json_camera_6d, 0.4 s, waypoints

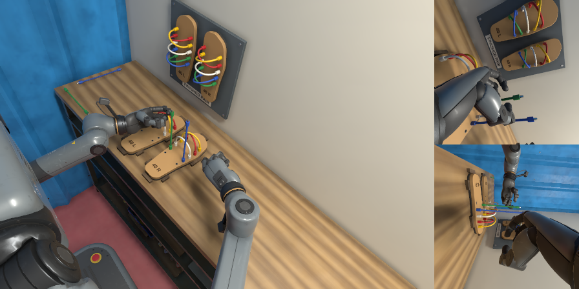R 14 61 805, 23 -26 94, -76 -65 0, 8, tips 17 29 108, 25 64 109, 6 44 75, -13 40 67. L -157 -84 847, 97 14 -21, -25 43 -87, 15, tips 17 -24 108, 26 -68 109, 6 -44 75, -13 -40 67. Base. Camera 779, 15 -64 -75
{"right": {"position": [0.014, 0.061, 0.805], "rotation": [-0.605, 0.716, 0.347, -0.763, -0.646, 0.003], "gripper": 0.008, "thumb": [0.017, 0.029, 0.108], "index": [0.025, 0.064, 0.109], "middle": [0.006, 0.044, 0.075], "ring": [-0.013, 0.040, 0.067]}, "left": {"position": [-0.157, -0.084, 0.847], "rotation": [0.030, -0.893, -0.449, -0.247, 0.429, -0.869], "gripper": 0.015, "thumb": [0.017, -0.024, 0.108], "index": [0.026, -0.068, 0.109], "middle": [0.006, -0.044, 0.075], "ring": [-0.013, -0.040, 0.067]}, "base": [0.000, 0.000, 0.000]}

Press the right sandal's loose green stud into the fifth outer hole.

{"right": {"position": [0.015, 0.060, 0.805], "rotation": [-0.605, 0.716, 0.348, -0.763, -0.646, 0.002], "gripper": 0.009, "thumb": [0.017, 0.028, 0.108], "index": [0.025, 0.065, 0.109], "middle": [0.006, 0.044, 0.075], "ring": [-0.013, 0.040, 0.066]}, "left": {"position": [-0.146, -0.083, 0.846], "rotation": [0.026, -0.896, -0.444, -0.247, 0.425, -0.871], "gripper": 0.015, "thumb": [0.018, -0.024, 0.108], "index": [0.026, -0.068, 0.109], "middle": [0.006, -0.043, 0.075], "ring": [-0.013, -0.040, 0.067]}, "base": [0.000, 0.000, 0.001]}
